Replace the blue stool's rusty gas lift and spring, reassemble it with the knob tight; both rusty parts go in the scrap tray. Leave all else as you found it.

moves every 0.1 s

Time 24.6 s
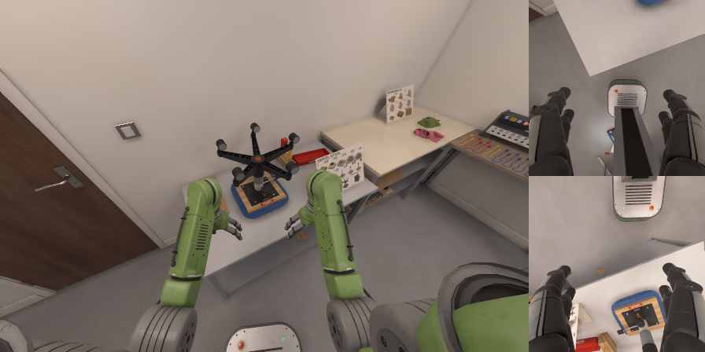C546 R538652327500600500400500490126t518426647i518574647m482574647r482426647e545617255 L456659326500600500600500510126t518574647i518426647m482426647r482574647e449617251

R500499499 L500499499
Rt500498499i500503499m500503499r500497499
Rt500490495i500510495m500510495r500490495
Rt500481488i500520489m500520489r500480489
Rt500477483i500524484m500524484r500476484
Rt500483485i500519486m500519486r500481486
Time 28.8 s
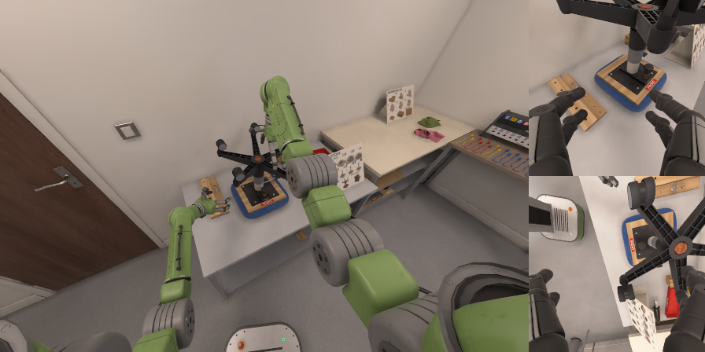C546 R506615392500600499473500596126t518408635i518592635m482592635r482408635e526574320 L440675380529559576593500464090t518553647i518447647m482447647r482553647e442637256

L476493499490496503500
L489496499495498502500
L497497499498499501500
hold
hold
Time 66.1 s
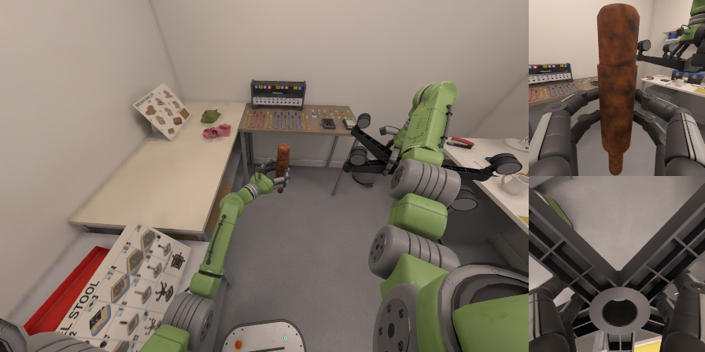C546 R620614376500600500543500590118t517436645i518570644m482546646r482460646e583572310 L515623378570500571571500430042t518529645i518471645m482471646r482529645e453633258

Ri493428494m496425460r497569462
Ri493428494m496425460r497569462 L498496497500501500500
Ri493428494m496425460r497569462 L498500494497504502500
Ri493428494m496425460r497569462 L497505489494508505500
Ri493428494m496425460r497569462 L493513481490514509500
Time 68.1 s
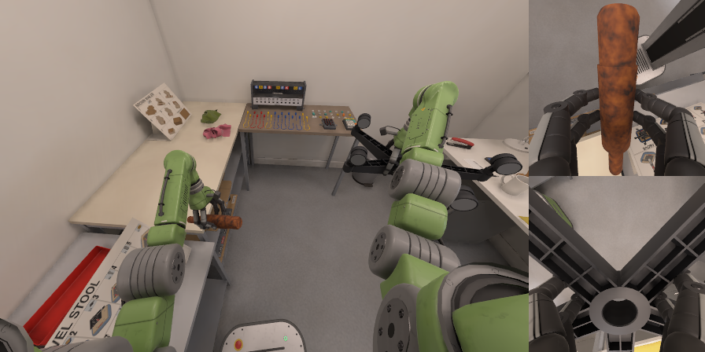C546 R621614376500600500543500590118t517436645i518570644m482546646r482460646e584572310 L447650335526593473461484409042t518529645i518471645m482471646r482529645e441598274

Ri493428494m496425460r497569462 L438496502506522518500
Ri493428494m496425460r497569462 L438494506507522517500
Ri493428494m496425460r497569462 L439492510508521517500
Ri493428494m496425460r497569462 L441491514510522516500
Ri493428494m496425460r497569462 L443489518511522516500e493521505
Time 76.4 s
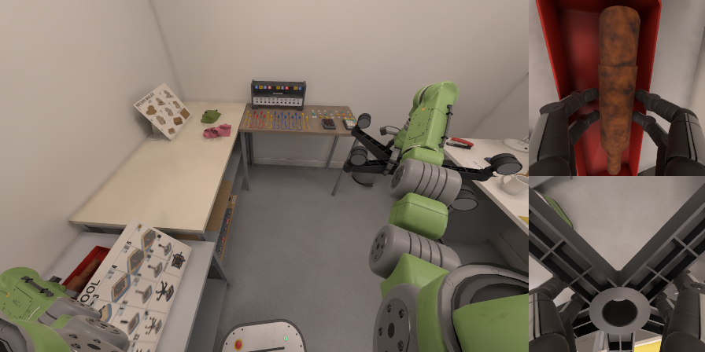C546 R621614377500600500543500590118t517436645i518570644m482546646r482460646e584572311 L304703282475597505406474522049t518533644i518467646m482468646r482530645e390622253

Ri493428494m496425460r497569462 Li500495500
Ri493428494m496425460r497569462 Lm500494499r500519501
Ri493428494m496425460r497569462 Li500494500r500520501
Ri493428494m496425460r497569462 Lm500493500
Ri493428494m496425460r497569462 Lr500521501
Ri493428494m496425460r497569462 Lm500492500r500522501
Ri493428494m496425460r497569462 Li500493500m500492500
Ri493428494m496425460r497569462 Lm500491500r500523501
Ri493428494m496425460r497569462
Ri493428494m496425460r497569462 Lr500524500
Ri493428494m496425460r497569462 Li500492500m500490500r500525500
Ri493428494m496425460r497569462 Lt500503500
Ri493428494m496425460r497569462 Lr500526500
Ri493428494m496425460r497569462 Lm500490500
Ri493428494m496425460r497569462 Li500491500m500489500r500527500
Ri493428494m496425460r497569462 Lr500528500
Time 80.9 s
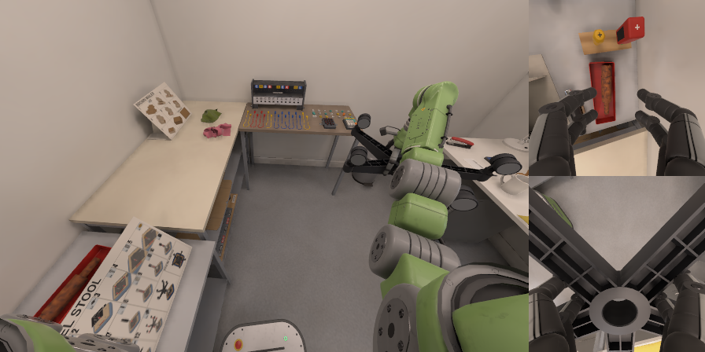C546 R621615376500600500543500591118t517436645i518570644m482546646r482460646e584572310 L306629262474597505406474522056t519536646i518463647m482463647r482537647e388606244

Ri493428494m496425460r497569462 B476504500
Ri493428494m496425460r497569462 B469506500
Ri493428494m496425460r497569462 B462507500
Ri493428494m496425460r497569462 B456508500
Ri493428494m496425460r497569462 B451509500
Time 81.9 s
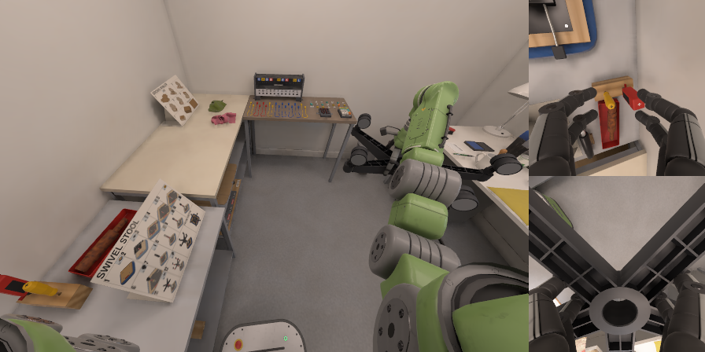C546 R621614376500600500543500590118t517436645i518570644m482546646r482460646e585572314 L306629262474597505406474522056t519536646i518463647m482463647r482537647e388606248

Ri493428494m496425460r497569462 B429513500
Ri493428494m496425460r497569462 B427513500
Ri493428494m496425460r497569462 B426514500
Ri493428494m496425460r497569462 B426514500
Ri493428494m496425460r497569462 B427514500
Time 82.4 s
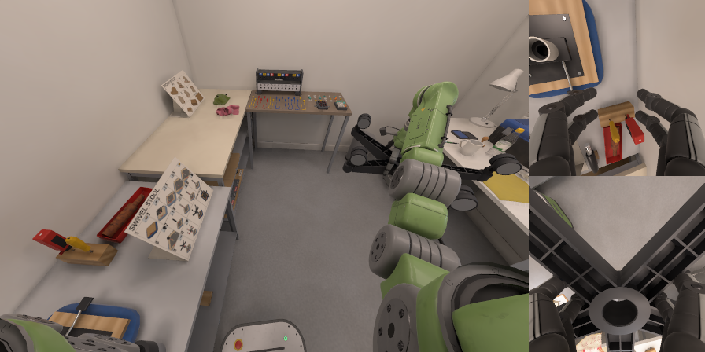C546 R621614377500600500543500590118t517436645i518570644m482546646r482460646e584572311 L306629263474597505406474522056t519536646i518463647m482463647r482537647e388606245

Ri493428494m496425460r497569462 B429513500
Ri493428494m496425460r497569462 B431512500
Ri493428494m496425460r497569462 B434512500
Ri493428494m496425460r497569462 B437512500
Ri493428494m496425460r497569462 B441511500
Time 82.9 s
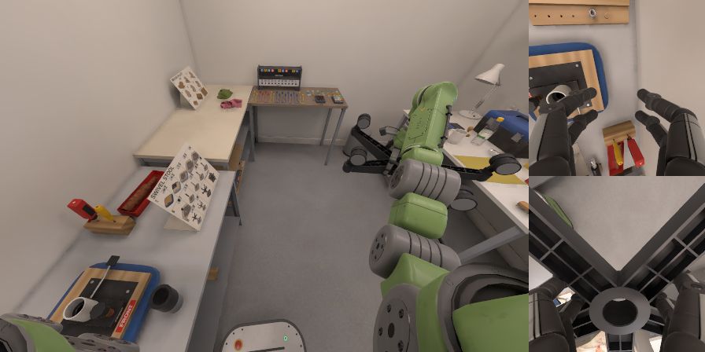C546 R621614377500600500543500590118t517436645i518570644m482546646r482460646e584572315 L306629263474597505406474522056t519536646i518463647m482463647r482537647e388606249

Ri493428494m496425460r497569462 B446510500
Ri493428494m496425460r497569462 B451509500
Ri493428494m496425460r497569462 B456508500
Ri493428494m496425460r497569462 B462506500
Ri493428494m496425460r497569462 B469505500
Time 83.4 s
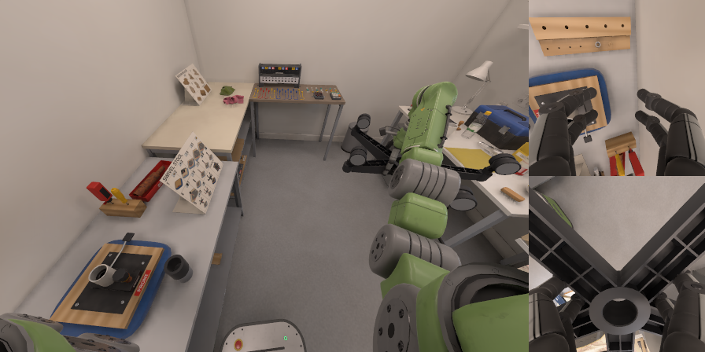C546 R621614377500600500543499590118t517436645i518570644m482546646r482460646e585573314 L306629263475597506406474522056t519536646i518463647m482463647r482537647e388606248

Ri493428494m496425460r497569462 B476505500
Ri493428494m496425460r497569462 B482504500
Ri493428494m496425460r497569462 B489502500
Ri493428494m496425460r497569462
Ri493428494m496425460r497569462
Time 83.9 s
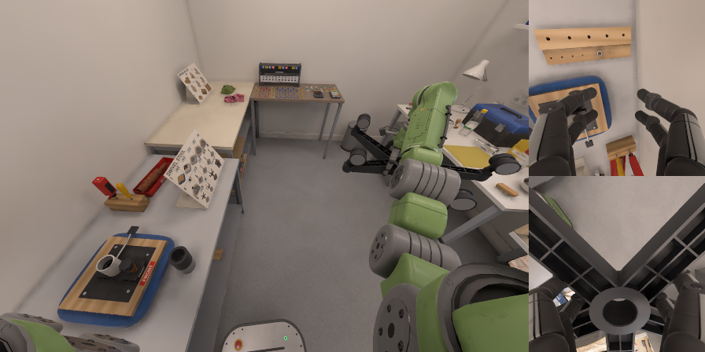C546 R621614377500600500543499590118t517436645i518570644m482546646r482460646e585573313 L306629263475597506406474522056t519536646i518463647m482463647r482537647e388606246

Ri493428494m496425460r497569462
Ri493428494m496425460r497569462
Ri493428494m496425460r497569462
Ri493428494m496425460r497569462
Ri493428494m496425460r497569462
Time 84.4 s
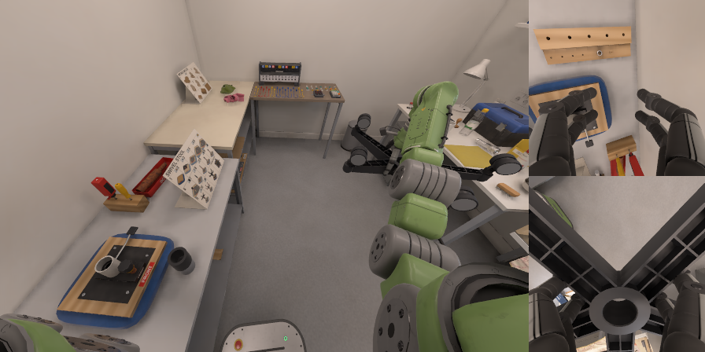C546 R621614377500600500543500590118t517436645i518570644m482546646r482460646e584572311 L306629263474597505406474522056t519536646i518463647m482463647r482537647e388606245

Ri493428494m496425460r497569462
Ri493428494m496425460r497569462
Ri493428494m496425460r497569462
Ri493428494m496425460r497569462 Lt500499500i500501500m500501500r500499500
R499494497i493428494m496425460r497569462 L504504501500502499500t500495500i500505500m500505500r500495500
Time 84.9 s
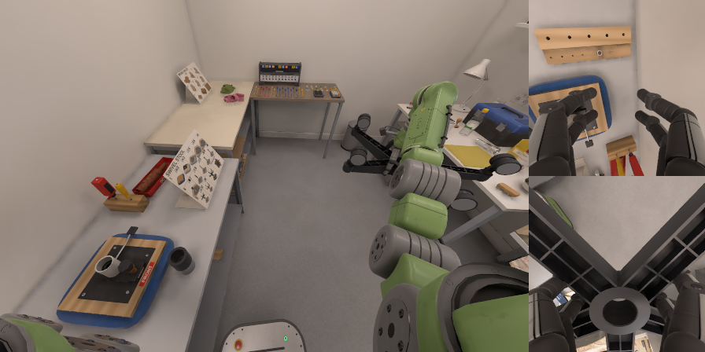C546 R621614377500600500543500590118t517436645i518570644m482546646r482460646e584572311 L306629263474597505406474522056t519535646i518464647m482464647r482536647e388606245

Ri493428494m496425460r497569462 L510509506500505499500
Ri493428494m496425460r497569462 L520516514500510497500t500495500i500505500m500505500r500495500
Ri493428494m496425460r497569462 L530521521499515496500t500495500i500505500m500505500r500495500
Ri493428494m496425460r497569462 L537524526498518495500i500505500m500505500r500495500
Ri493428494m496425460r497569462 L541524529497520494500t500493498i500512497m500512497r500488497
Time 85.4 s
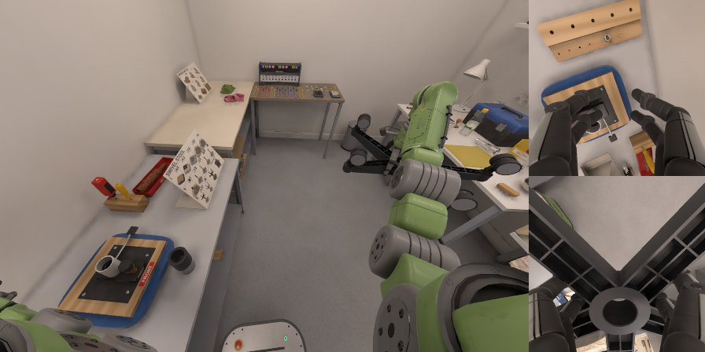C546 R621614377500600500543500590118t517436645i518570644m482546646r482460646e584572311 L319638272481598508411479541041t519528646i518471647m482470647r482529647e396613248

Ri493428494m496425460r497569462 L543523529497521494500t500500501i500501500m500501500r500499500
Ri493428494m496425460r497569462 L544522529497521494500t500501500i500499500m500499500r500501500
Ri493428494m496425460r497569462 L545521529497521494500t500502501m500497501r500503501
Ri493428494m496425460r497569462 L546520529497520494500
Ri493428494m496425460r497569462 L546520529496520495500
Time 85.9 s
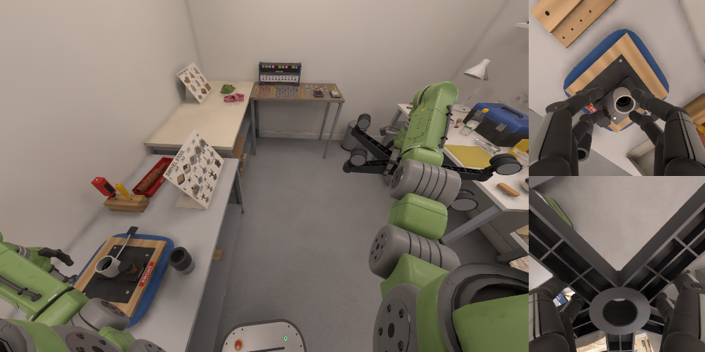C546 R621614377500600500543500590118t517436645i518570644m482546646r482460646e584572311 L346650290494600506434491574038t519527647i518473646m482473646r482527646e410619252

Ri493428494m496425460r497569462 L546520528496519495500
Ri493428494m496425460r497569462 L544520526496517496500
Ri493428494m496425460r497569462 L540520523496515497500
Ri493428494m496425460r497569462 L529519517498511497500
Ri493428494m496425460r497569462 L517518509499507498500
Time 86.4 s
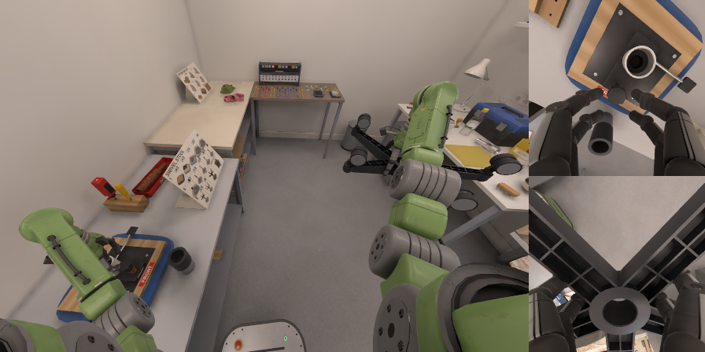C546 R621614377500600500543500590118t517436645i518570644m482546646r482460646e584572311 L366660302499600500456500590038t519527647i518473646m482473646r482527646e421623254

Ri493428494m496425460r497569462 L507511503
Ri493428494m496425460r497569462 L502505500500501499500
Ri493428494m496425460r497569462 L499501499
Ri493428494m496425460r497569462
Ri493428494m496425460r497569462
Ri493428494m496425460r497569462
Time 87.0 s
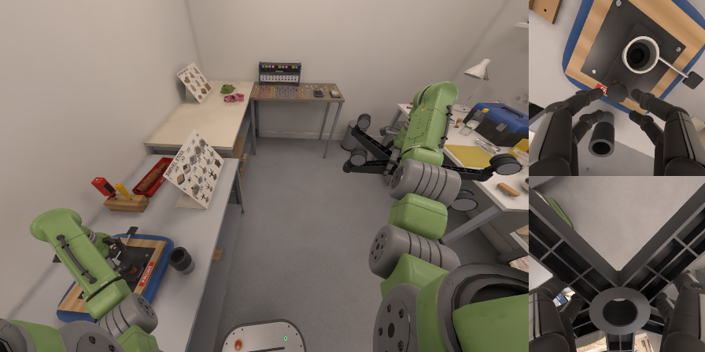C546 R621614377500600500543500590118t517436645i518570644m482546646r482460646e584572311 L367663303500600500457500590038t519527647i518473646m482473646r482527646e422625254

Ri493428494m496425460r497569462
Ri493428494m496425460r497569462 L499501498
Ri493428494m496425460r497569462
Ri493428494m496425460r497569462
Ri493428494m496425460r497569462
Ri493428494m496425460r497569462
Ri493428494m496425460r497569462 L498503498
Ri493428494m496425460r497569462 L498511498
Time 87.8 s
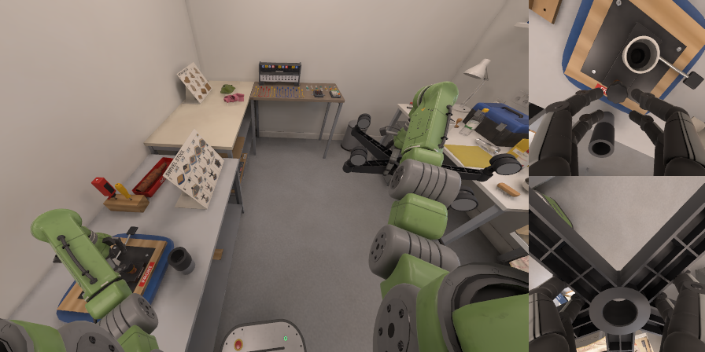C546 R621614377500600500543500590118t517436645i518570644m482546646r482460646e584572311 L367663302500600500457500590038t519527647i518473646m482473646r482527646e422625254

Ri493428494m496425460r497569462 L499518499
Ri493428494m496425460r497569462 L499523499
Ri493428494m496425460r497569462 L499522499
Ri493428494m496425460r497569462 L499518498
Ri493428494m496425460r497569462 L499512498
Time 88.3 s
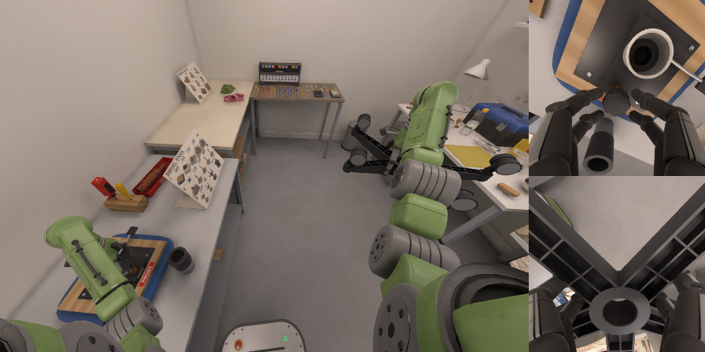C546 R621614377500600500543500590118t517436645i518570644m482546646r482460646e584572311 L367674303500600500457501590038t519527647i518473646m482473646r482527646e423631254

Ri493428494m496425460r497569462 L499506498
Ri493428494m496425460r497569462
Ri493428494m496425460r497569462
Ri493428494m496425460r497569462
Ri493428494m496425460r497569462 Lt500496500i500503500m500503500r500497500
Ri493428494m496425460r497569462 Lt500495500i500504500m500504500r500496500
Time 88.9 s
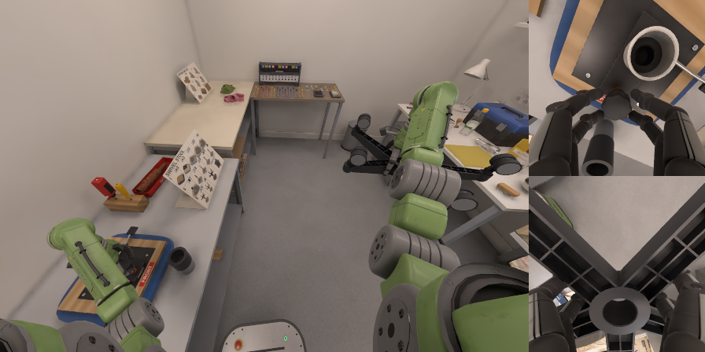C546 R621614377500600500543500590118t517436645i518570644m482546646r482460646e584572311 L367675303500600500457500590035t519525647i518474646m482474646r482526646e423632253

Ri493428494m496425460r497569462 Lt500495500i500504500m500504500r500496500
Ri493428494m496425460r497569462 Lt500495500i500504500m500504500r500496500
Ri493428494m496425460r497569462 Lt500495500i500504500m500504500r500496500
Ri493428494m496425460r497569462 Lt500500499i500504500m500504500r500496500
Ri493428494m496425460r497569462 Lt500501499i500499500m500499500r500495500
Ri493428494m496425460r497569462 Lt500493498i500507498m500507498r500493498
Ri493428494m496425460r497569462 Lt500485496i500517494m500517494r500483494
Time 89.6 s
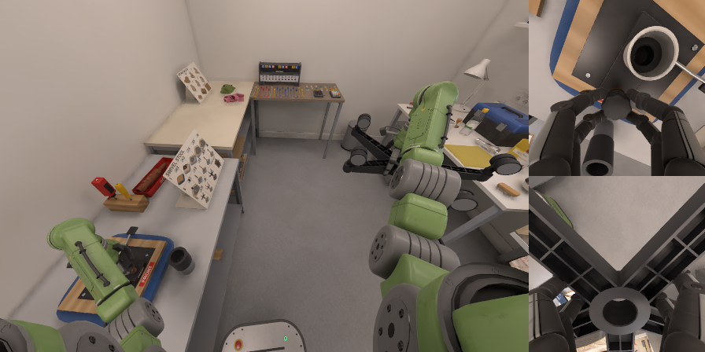C546 R621614377500600500543500590118t517436645i518570644m482546646r482460646e584572311 L367675303500600500457500590025t519520646i518479646m482479646r482520647e423632253

Ri493428494m496425460r497569462 Lt500483495i500521492m500521492r500479491
Ri493428494m496425460r497569462 L499500498500493500500m500520492
Ri493428494m496425460r497569462 L499500498500471500500t499486495i500520492
Ri493428494m496425460r497569462 L499500498500450500500
Ri493428494m496425460r497569462 L499500498501441500500t499486494i500520492m500520492
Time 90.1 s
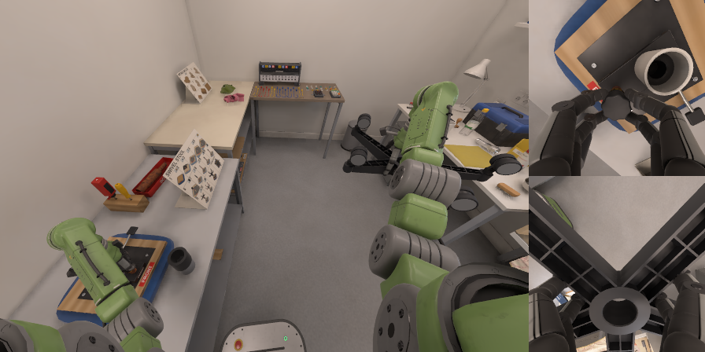C546 R621614377500600500543500590118t517436645i518570644m482546646r482460646e584572311 L367675303500600500420500559021t519518646i518480646m482480646r482518646e424630253

Ri493428494m496425460r497569462 L499499498501440500500t499484493i500523490m500523490r500478490
Ri493428494m496425460r497569462 L499499498500440499500t499482492i500526489m500526489r500475489
Ri493428494m496425460r497569462 L499500498500440499500t499481491i500527487m500528487r500473487
Ri493428494m496425460r497569462 L499499499500440500500i500527488m500527488
Ri493428494m496425460r497569462 L500499499500440500500
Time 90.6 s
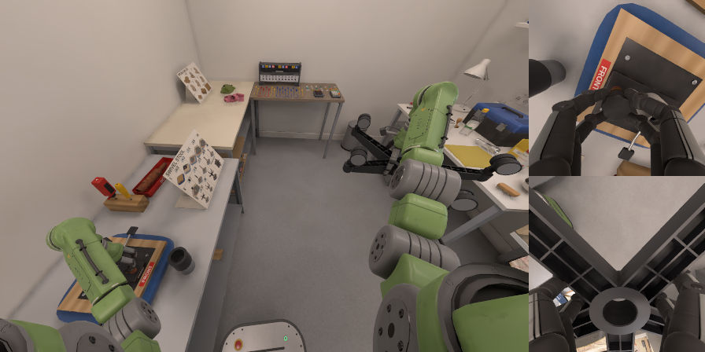C546 R621614377500600500543500590118t517436645i518570644m482546646r482460646e584572311 L367675302500600500406500466021t519518646i518481646m482481646r482518646e424626252

Ri493428494m496425460r497569462 L499499499501440500500e501494500
Ri493428494m496425460r497569462 L499499499501440500500
Ri493428494m496425460r497569462 L499499499500440500500
Ri493428494m496425460r497569462 L499499499500440500500
Ri493428494m496425460r497569462 L499499499500440500500
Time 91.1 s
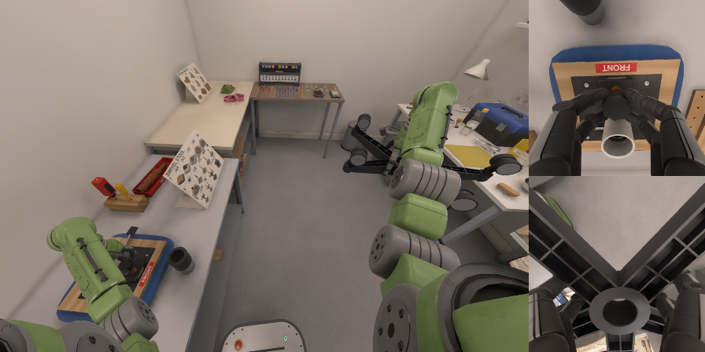C546 R621614377500600500543500590118t517436645i518570644m482546646r482460646e584573311 L367675303500600500498500400020t519518646i518481646m482481646r482518646e425621252

Ri493428494m496425460r497569462 L499499499501439500500
Ri493428494m496425460r497569462 L499499499501439500500
Ri493428494m496425460r497569462 L499499499500440500500e500494501
Ri493428494m496425460r497569462 L499499499500440500500
Ri493428494m496425460r497569462 L499499499500440500500
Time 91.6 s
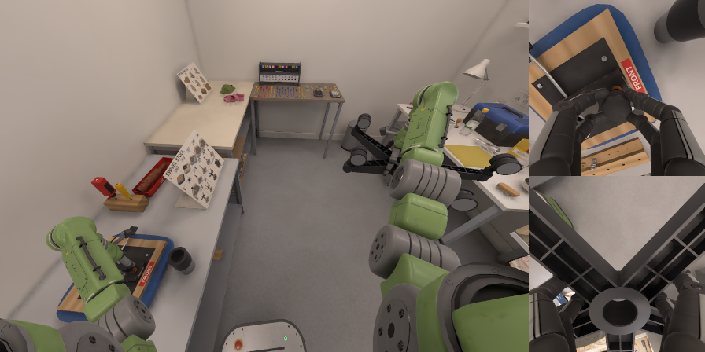C546 R621614377500600500543500590118t517436645i518570644m482546646r482460646e584572311 L368675303500600500588500452020t519518646i518481646m482481646r482518646e425617252

Ri493428494m496425460r497569462 L499499499500440500500
Ri493428494m496425460r497569462 L499499499500440500500
Ri493428494m496425460r497569462 L499499499500440500500e500496501
Ri493428494m496425460r497569462 L499499498500440500500
Ri493428494m496425460r497569462 L499499498500439500500
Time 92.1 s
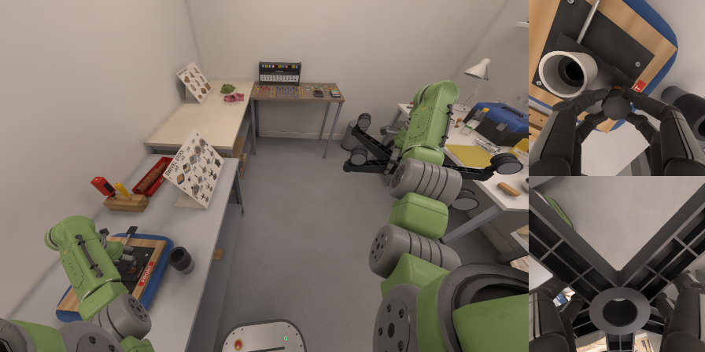C546 R621614377500600500543500590118t517436645i518570644m482546646r482460646e584572311 L368674303500600500583500556020t519518646i518481646m482481646r482518646e425612252

Ri493428494m496425460r497569462 L499499498500439500500
Ri493428494m496425460r497569462 L499499498500440500500
Ri493428494m496425460r497569462 L499499498500447500500
Ri493428494m496425460r497569462 L499500498500469500500
Ri493428494m496425460r497569462
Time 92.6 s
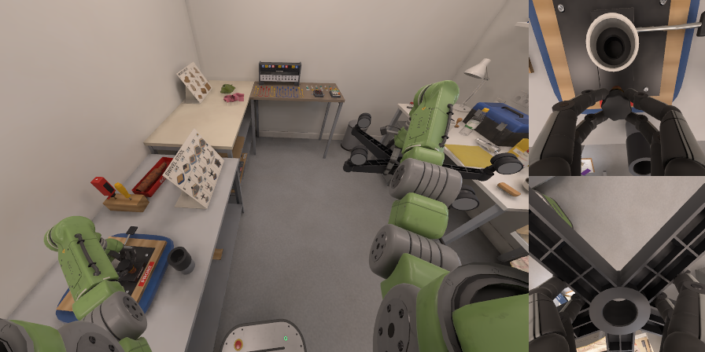C546 R621614377500600500543500590118t517436645i518570644m482546646r482460646e584572311 L367674303500600500516500599020t519518646i518481646m482481646r482518646e425608252

Ri493428494m496425460r497569462 L499499498500499500500t499484493i501522491m501522491r501479491
Ri493428494m496425460r497569462 Lt499486495i501518493m501518493r501482493
Ri493428494m496425460r497569462 Lt499491497i500512496m500512496r500488496
Ri493428494m496425460r497569462 Lt500498499i500503499m500503499r500497499
Ri493428494m496425460r497569462 Lt500500499i500499500m500499500r500501500
Ri493428494m496425460r497569462 Lt500501500
Ri493428494m496425460r497569462 Lt500501500i500499500m500499500r500501500
Ri493428494m496425460r497569462 Lt500502500i500498500m500498500r500502500
Ri493428494m496425460r497569462 Lt499506500i500495500m500495500r500505500
Ri493428494m496425460r497569462 Lt499507500i500493500m500494500r500506500
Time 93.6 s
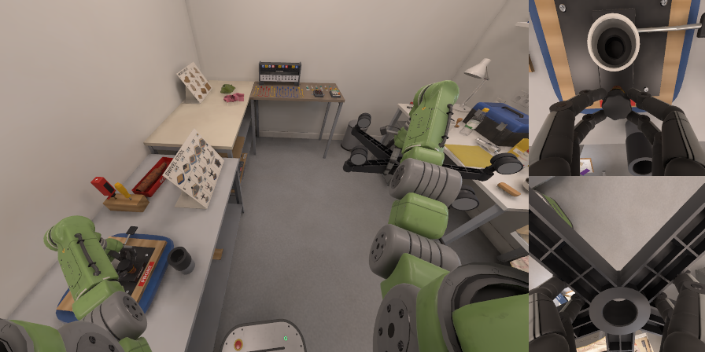C546 R621614377500600500543500590118t517436645i518570644m482546646r482460646e584572311 L367674303500600500515500599028t519522646i518478646m482477646r482522646e425607252

Ri493428494m496425460r497569462 Li500496500m500496500
Ri493428494m496425460r497569462 Lt500502500r500502500
Ri493428494m496425460r497569462 L499501499500507500500
Ri493428494m496425460r497569462 L499500499500528500500t500499500
Ri493428494m496425460r497569462 L499500498500548500500
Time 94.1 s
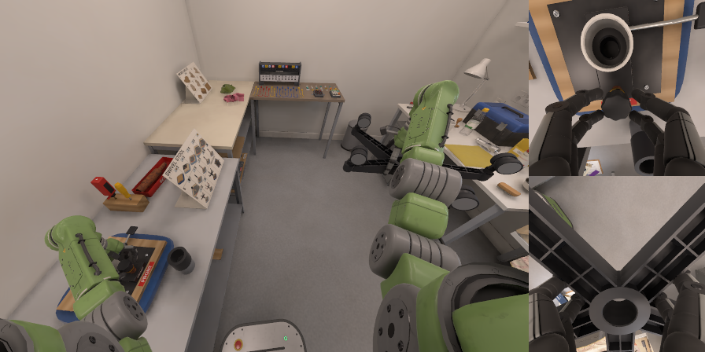C546 R621614377500600500543500590118t517436645i518570644m482546646r482460646e584572311 L367674303500600499532501595039t518527646i518473646m482473646r482527647e425608252

Ri493428494m496425460r497569462 L499500498500557500500
Ri493428494m496425460r497569462 L499500498500558499500
Ri493428494m496425460r497569462 L499500498500558499500
Ri493428494m496425460r497569462 L498500498500559499500
Ri493428494m496425460r497569462 L498500499501559500500
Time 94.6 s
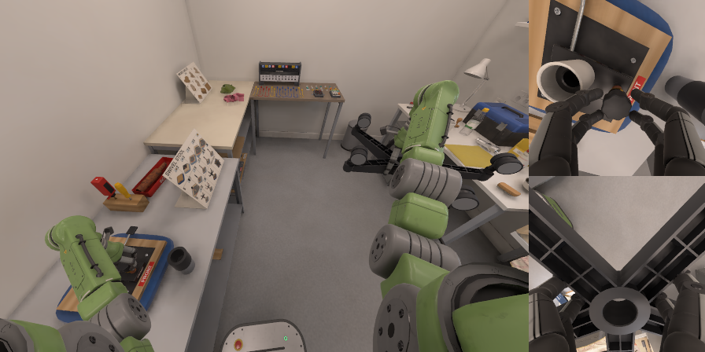C546 R621614377500600500543500590118t517436645i518570644m482546646r482460646e584572311 L367674303500600499598500520038t518527646i518473646m482473646r482527647e425612252

Ri493428494m496425460r497569462 L498500499501559500500
Ri493428494m496425460r497569462 L499500498500558500500
Ri493428494m496425460r497569462 L499500498500558500500
Ri493428494m496425460r497569462 L499500498500558499500
Ri493428494m496425460r497569462 L499500498500559499500
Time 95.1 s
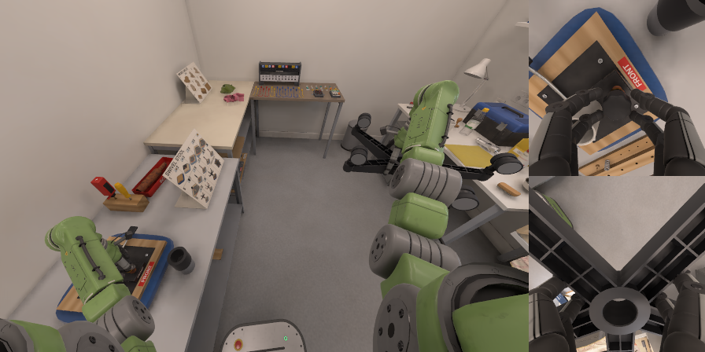C546 R621614377500600500543500590118t517436645i518570644m482546646r482460646e584572311 L367674303500600500565500424038t518527646i518473646m482473646r482527647e425616252

Ri493428494m496425460r497569462 L499500499500559500500
Ri493428494m496425460r497569462 L499500498500558500500
Ri493428494m496425460r497569462 L499500499500558500500
Ri493428494m496425460r497569462 L498500499500558500500
Ri493428494m496425460r497569462 L498500498500559500500
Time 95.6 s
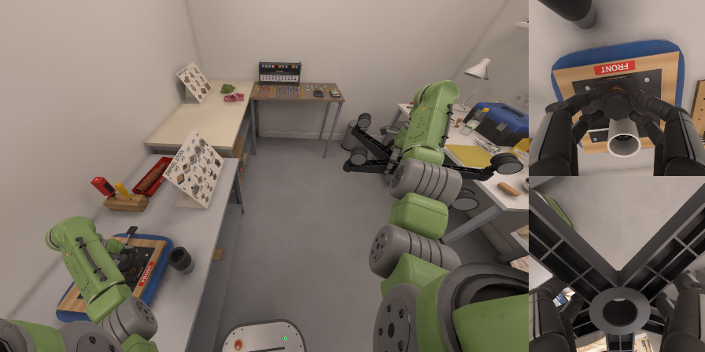C546 R621614377500600500543500590118t517436645i518570644m482546646r482460646e584572311 L367674303499600500465500406038t518527646i518473646m482473646r482527647e425620252

Ri493428494m496425460r497569462 L499500498500559499500
Ri493428494m496425460r497569462 L499500498500558499500
Ri493428494m496425460r497569462 L499500498500558500500
Ri493428494m496425460r497569462 L499500498500558500500
Ri493428494m496425460r497569462 L499500499500558500500
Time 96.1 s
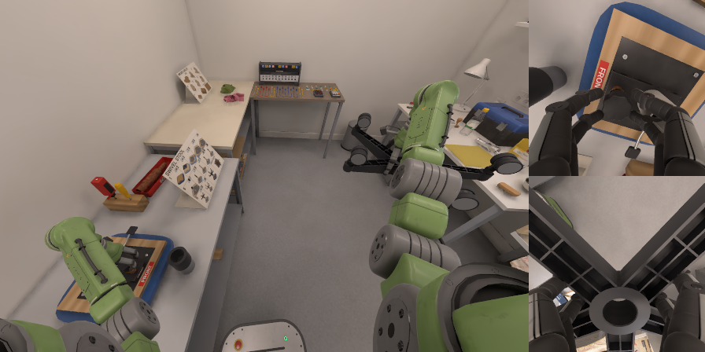C546 R621614377500600500543500590118t517436645i518570644m482546646r482460646e584572311 L368674303500600500403500475038t518527646i518473646m482473646r482527647e425624252

Ri493428494m496425460r497569462 L499500499500559500500
Ri493428494m496425460r497569462 L499500498500559500500
Ri493428494m496425460r497569462 L498500498500558500500
Ri493428494m496425460r497569462 L498500498500558499500
Ri493428494m496425460r497569462 L499500498500558499500
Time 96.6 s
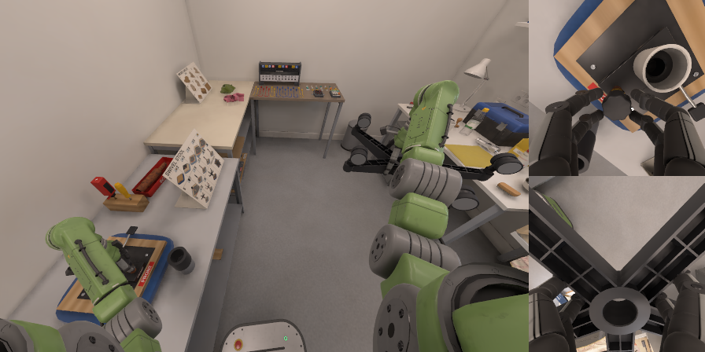C546 R621614377500600500543500590118t517436645i518570644m482546646r482460646e584572311 L367674302500600499439500579038t518527646i518473646m482473646r482527647e424628253

Ri493428494m496425460r497569462 L499499499501552500500
Ri493428494m496425460r497569462 L499500499501530500500
Ri493428494m496425460r497569462 L499500499500510500500
Ri493428494m496425460r497569462 L499500498
Ri493428494m496425460r497569462
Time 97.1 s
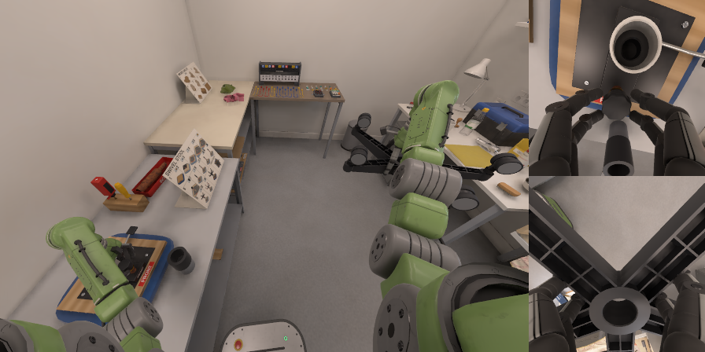C546 R621614377500600500543500590118t517436645i518570644m482546646r482460646e584572311 L367674303500600500483500599038t518527646i518473646m482473646r482527647e424630253

Ri493428494m496425460r497569462 Lt500497500i500503500m500503500r500496500
Ri493428494m496425460r497569462 Lt500496500i500504500m500504500r500495500
Ri493428494m496425460r497569462 Lt500496500i500504500m500504500r500495500
Ri493428494m496425460r497569462 Lt500496500i500504500m500504500r500495500
Ri493428494m496425460r497569462 Lt500496500i500504500m500504500r500495500
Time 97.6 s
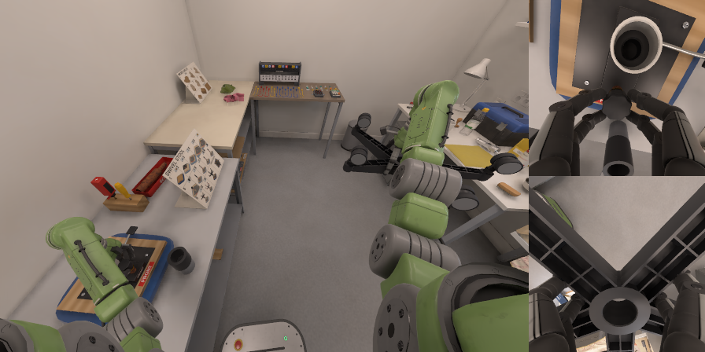C546 R621614377500600500543500590118t517436645i518570644m482546646r482460646e584572311 L367674303500600500482500598028t518522646i518477646m482477646r482521647e424630253

Ri493428494m496425460r497569462 Lt500501500i500504500m500504500r500495500
Ri493428494m496425460r497569462 Lt500499500i500501500m500501500r500499500
Ri493428494m496425460r497569462 Lt500493498i500509497m500509497r500490496
Ri493428494m496425460r497569462 Lt500488496i500516494m500515494r500484493
Ri493428494m496425460r497569462 Li500516494m500515494r500483493
Ri493428494m496425460r497569462 L498500498500493500500
Ri493428494m496425460r497569462 L499499498500472500500m500514496r500485495
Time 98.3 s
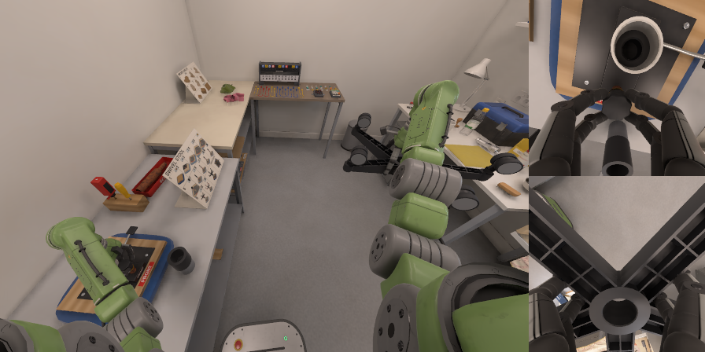C546 R621614377500600500543500590118t517436645i518570644m482546646r482460646e584572311 L368674303500600500481500598024t519519646i518480646m482481645r482519646e424630253

Ri493428494m496425460r497569462 L499499498501452500500t500490497i500515495r500484495
Ri493428494m496425460r497569462 L498499498501443500500
Ri493428494m496425460r497569462 L499499498500441500500t499488496i500517494m500516494r500482493
Ri493428494m496425460r497569462 L499500498500441500500t499487495i500520493m500519493r500479492
Ri493428494m496425460r497569462 L499500498500441500500t499486495i500521492m500520492r500478491
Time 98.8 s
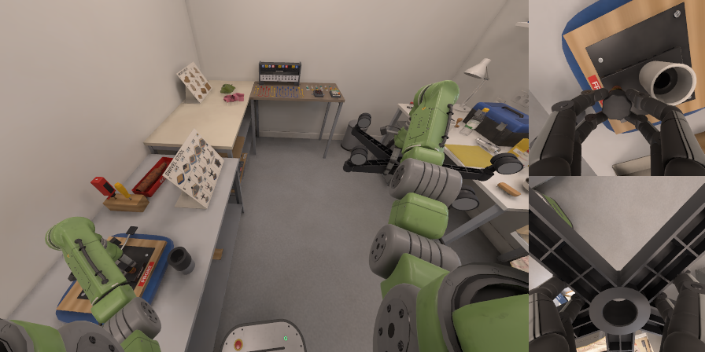C546 R621614377500600500543500590118t517436645i518570644m482546646r482460646e584572311 L367674303500600500407500537022t519519646i518480646m482481646r482518646e425625252

Ri493428494m496425460r497569462 L499500498500441500500
Ri493428494m496425460r497569462 L499500498500441500500
Ri493428494m496425460r497569462 L499500498501441500500
Ri493428494m496425460r497569462 L499500498501441500500
Ri493428494m496425460r497569462 L499500498500441499500
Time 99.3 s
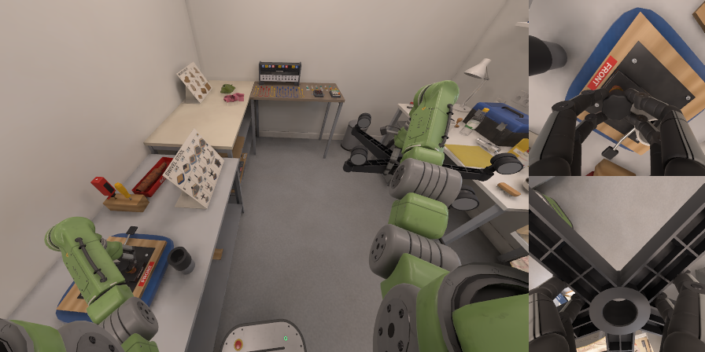C546 R621614377500600500543500590118t517436645i518570644m482546646r482460646e584572311 L367674303499600500423500436022t519519646i518481646m482481646r482518646e425620252

Ri493428494m496425460r497569462 L499500498500441499500e499494501
Ri493428494m496425460r497569462 L499500498500441500500
Ri493428494m496425460r497569462 L499500499500441500500
Ri493428494m496425460r497569462 L499500499501441500500
Ri493428494m496425460r497569462 L499500499501441500500
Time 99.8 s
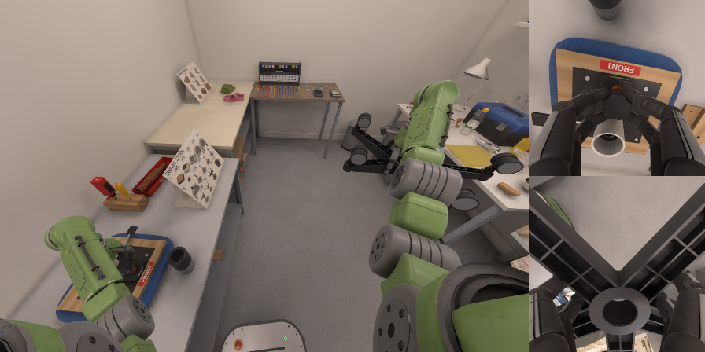C546 R621613377500600500543500590118t517436645i518570644m482546646r482460646e584572311 L367674303500600500519500402022t519519646i518481646m482481646r482518646e425616252

Ri493428494m496425460r497569462 L499500499500441500500
Ri493428494m496425460r497569462 L499500499500441500500e500495501
Ri493428494m496425460r497569462 L499500499500441500500e500499501
Ri493428494m496425460r497569462 L499499499501441500500e500500501
Ri493428494m496425460r497569462 L499500499501441500500e500500501
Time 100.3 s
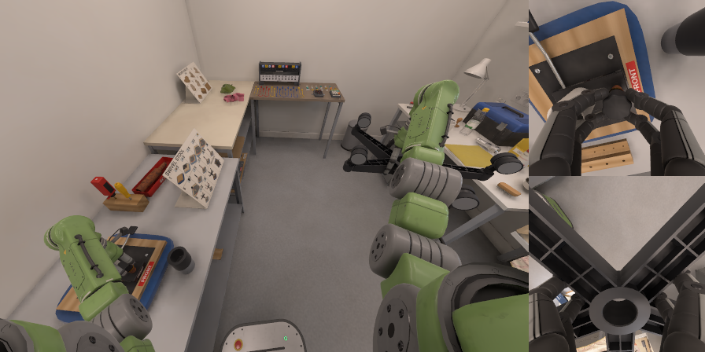C546 R621613377500600500543500590118t517436645i518570644m482546646r482460646e584572311 L367674303500600500595500470022t519519646i518481646m482481646r482518646e425613252

Ri493428494m496425460r497569462 L499500499500441500500
Ri493428494m496425460r497569462 L499500499500441500500
Ri493428494m496425460r497569462 L499500499500441500500
Ri493428494m496425460r497569462 L499500499500441500500
Ri493428494m496425460r497569462 L498500499500440500500
